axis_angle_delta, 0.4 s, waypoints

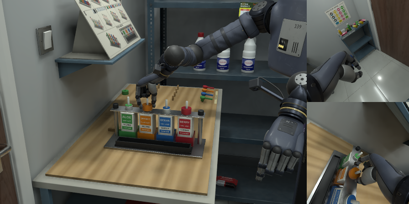R 582 -189 161, 0 0 -100, 71 -70 0, 13, tips 2 26 126, 30 63 126, 6 45 69, -10 42 62, -21 40 56. L 499 410 203, 24 -5 -97, -69 -71 -14, 0, tips 15 -37 124, 17 -57 126, 6 -44 74, -10 -40 66, -21 -39 60. Base. Camera 914 931 610, -29 -89 -35, -95 31 -1

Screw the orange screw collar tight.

right position: 0.0 0.0 -0.1; rotation: 0.03 0.99 -0.17 0.2; gripper: 0.4; thumb: 1.6 1.0 -0.3; index: -1.2 -1.1 -0.4; middle: 0.0 0.0 -0.1; ring: 0.0 0.0 -0.1; little: 0.0 0.0 0.0
left position: 0.0 0.0 0.0; gripper: 0.0; thumb: 0.0 0.0 0.0; index: 0.0 0.0 0.0; middle: 0.0 0.0 0.0; little: 0.1 0.0 0.0
base: 0.0 0.0 0.0
